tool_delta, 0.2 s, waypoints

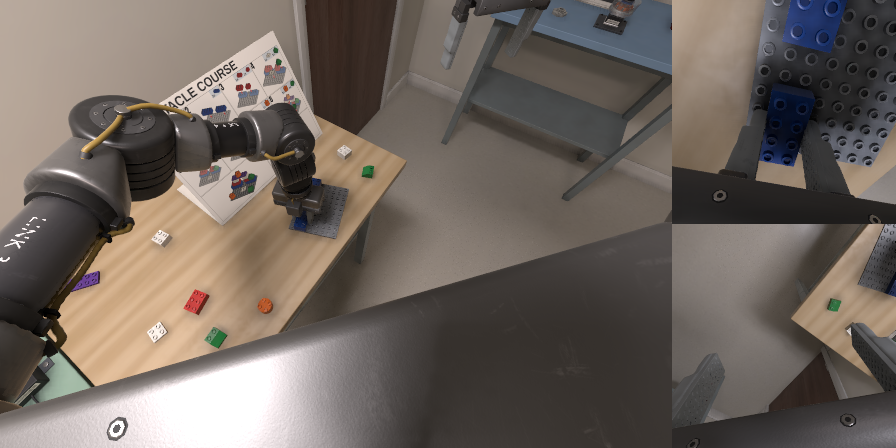R 240 291 480, 0 100 0, -96 0 -27, 110. L -86 660 379, 0 100 0, 97 0 -24, 30. Camera 685, 0 88 48, 100 0 0

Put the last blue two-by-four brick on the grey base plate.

R496499502500500500500 L499500508500499500470
